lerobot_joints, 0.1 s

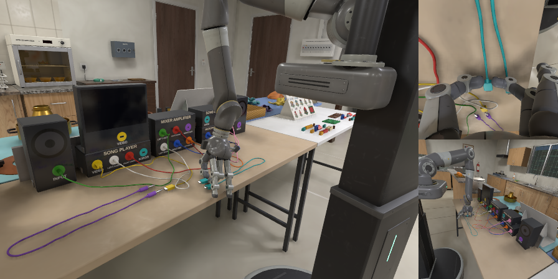R joints -43 66 -9 124 -39 -32 -85, 340 255 4, -2 26 -97, -100 3 3, 13, tips 0 -20 156, 30 107 170, 0 16 159, -30 108 169. Torso joints 935. Base. Camera -344 649 437, 82 -47 -32, -49 -87 4
{"j1.pos": -42.6, "j2.pos": 66.3, "j3.pos": -8.6, "j4.pos": 124.4, "j5.pos": -39.3, "j6.pos": -32.0, "j7.pos": -84.6, "grip.pos": 9, "thumb_x.pos": 0.0, "thumb_y.pos": -20.0, "thumb_z.pos": 156.4, "index_x.pos": 30.3, "index_y.pos": 106.8, "index_z.pos": 170.4, "middle_x.pos": 0.0, "middle_y.pos": 16.3, "middle_z.pos": 159.3, "ring_x.pos": -30.3, "ring_y.pos": 107.8, "ring_z.pos": 169.4, "t1.pos": 935.2, "forward.pos": 0.0, "left.pos": 0.0, "turn_left.pos": 0.0}

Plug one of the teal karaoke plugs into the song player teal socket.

{"j1.pos": -42.9, "j2.pos": 66.5, "j3.pos": -8.5, "j4.pos": 124.3, "j5.pos": -38.6, "j6.pos": -32.1, "j7.pos": -84.7, "grip.pos": 0, "thumb_x.pos": 0.0, "thumb_y.pos": 0.8, "thumb_z.pos": 144.2, "index_x.pos": 30.3, "index_y.pos": 99.8, "index_z.pos": 174.4, "middle_x.pos": 0.0, "middle_y.pos": -15.8, "middle_z.pos": 136.7, "ring_x.pos": -30.3, "ring_y.pos": 99.8, "ring_z.pos": 174.4, "t1.pos": 934.7, "forward.pos": 0.0, "left.pos": 0.0, "turn_left.pos": 0.0}
